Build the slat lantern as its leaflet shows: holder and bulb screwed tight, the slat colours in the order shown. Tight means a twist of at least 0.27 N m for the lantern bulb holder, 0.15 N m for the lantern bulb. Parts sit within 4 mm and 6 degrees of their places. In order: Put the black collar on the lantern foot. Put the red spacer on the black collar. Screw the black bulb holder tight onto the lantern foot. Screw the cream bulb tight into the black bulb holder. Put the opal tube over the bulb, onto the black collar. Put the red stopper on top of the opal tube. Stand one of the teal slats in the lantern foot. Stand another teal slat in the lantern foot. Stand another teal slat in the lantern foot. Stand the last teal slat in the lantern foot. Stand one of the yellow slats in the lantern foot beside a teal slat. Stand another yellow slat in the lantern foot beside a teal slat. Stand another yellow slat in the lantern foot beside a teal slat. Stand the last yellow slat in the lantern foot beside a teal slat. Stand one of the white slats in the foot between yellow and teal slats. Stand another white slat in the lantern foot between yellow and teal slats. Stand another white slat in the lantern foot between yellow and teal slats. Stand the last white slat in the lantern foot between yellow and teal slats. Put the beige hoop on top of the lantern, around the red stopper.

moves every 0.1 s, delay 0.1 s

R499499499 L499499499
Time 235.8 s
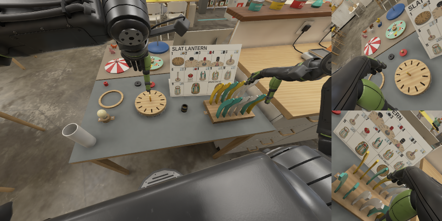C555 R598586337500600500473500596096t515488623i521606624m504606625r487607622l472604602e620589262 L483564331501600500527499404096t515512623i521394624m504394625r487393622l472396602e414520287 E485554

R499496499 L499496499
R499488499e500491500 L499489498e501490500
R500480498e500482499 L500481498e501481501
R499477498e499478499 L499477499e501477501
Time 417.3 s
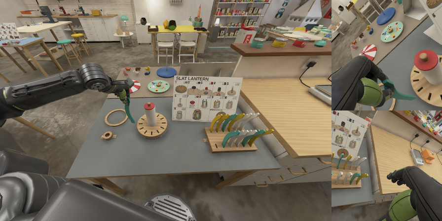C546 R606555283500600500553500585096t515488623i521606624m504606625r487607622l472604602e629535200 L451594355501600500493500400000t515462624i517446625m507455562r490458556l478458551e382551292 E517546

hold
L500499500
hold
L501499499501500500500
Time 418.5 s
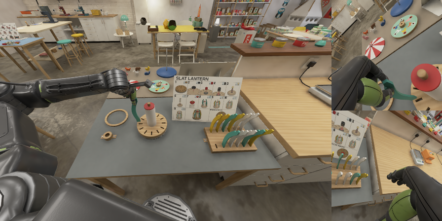C546 R606555283500600500553500585096t515488623i521606624m504606625r487607622l472604602e629535200 L461599360497600504513504401000t515462624i517446625m507455562r490458556l478458551e392550306 E517546

hold
hold
hold
L500499500
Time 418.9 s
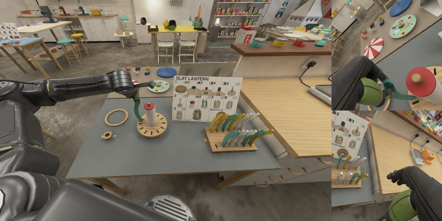C546 R606555283500600500553500585096t515488623i521606624m504606625r487607622l472604602e629535200 L463600361497600503513504401000t515462624i517446625m507455562r490458556l478458551e394551308 E517546

Lt503489496r500499500
L500500497
L499501495
L498501495
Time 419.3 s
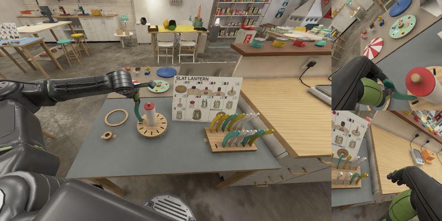C546 R606555283500600500553500585096t515488623i521606624m504606625r487607622l472604602e629535200 L463601360497600503513504401000t515461624i517446625m507455562r490457556l478458551e394551308 E517546

L498501495
L499501495
L500501495
L500501496
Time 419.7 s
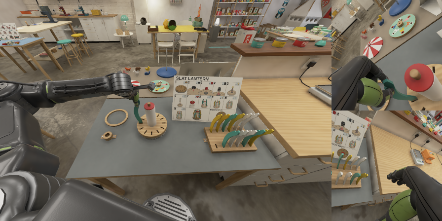C546 R606555283500600500553500585096t515488623i521606624m504606625r487607622l472604602e629535200 L463601359497600503513504401000t515461624i517446625m507455562r490457556l478458550e394551307 E517546

L499502498
L499502499
L499502499
L499501499
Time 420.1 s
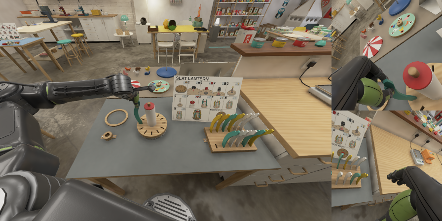C546 R606555283500600500553500585096t515488623i521606624m504606625r487607622l472604602e629535200 L463603358497600503513504401000t515461624i517446625m507455562r490457556l478458550e393551307 E517546

L499502499
L500503499
L500504499
L499504499
